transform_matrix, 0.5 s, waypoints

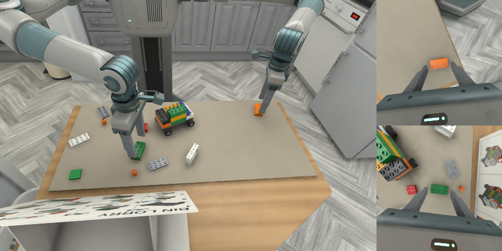R 655 -16 61, 0 0 -100, 97 -26 0, 76. L 470 471 55, 0 0 -100, -95 32 0, 76. Base. Camera 1064 92 594, -67 9 -74, 8 100 5
right matrix: 0.257 0.966 -0.001 0.655 0.966 -0.257 0.002 -0.016 0.002 -0.002 -1.000 0.061; gripper: 0.076
left matrix: -0.318 -0.948 0.001 0.470 -0.948 0.318 0.002 0.471 -0.002 0.000 -1.000 0.055; gripper: 0.076
base: 0.000 0.000 0.000

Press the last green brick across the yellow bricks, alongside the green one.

right matrix: 0.256 0.967 0.000 0.656 0.967 -0.256 0.001 -0.016 0.001 0.000 -1.000 0.055
